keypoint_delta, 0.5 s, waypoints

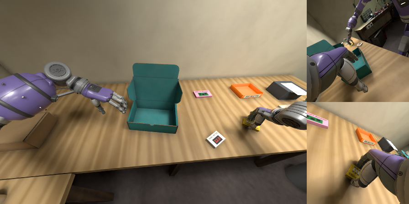R 506 458 291, 0 100 0, 53 0 85, 40, tips 16 16 124, 21 72 125, 4 71 125, -13 70 122. L -179 353 285, 24 97 -3, -96 25 10, 90, tips 15 6 124, 21 -99 125, 4 -99 125, -12 -100 121. Base. Head 0 46. Camera 475, 0 72 69, 100 0 0

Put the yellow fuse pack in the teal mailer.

R492409498510499512491499489t499512498i500494499m500496499r500497499 L500500500496501500504499499t500500500i501499500m500500500r500500500 B500500500 E500500
